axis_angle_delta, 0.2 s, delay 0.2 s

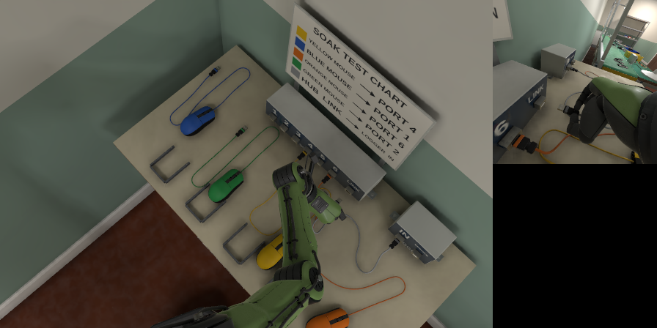R 321 -575 43, 7 -31 -95, -92 -39 6, 3, tips 18 34 106, 18 58 108, 7 45 63, -10 43 56. Base. Camera 65 -237 1376, 33 -11 -94, -34 -94 -1

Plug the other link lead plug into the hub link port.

position: 0.1 0.0 -2.1; rotation: 0.99 0.11 0.00 0.1; gripper: 0.0; thumb: 0.1 0.9 -0.4; index: 0.2 -1.0 -0.6; middle: 0.0 -0.1 -0.1; ring: 0.0 0.0 0.0
base: 0.0 0.0 0.0
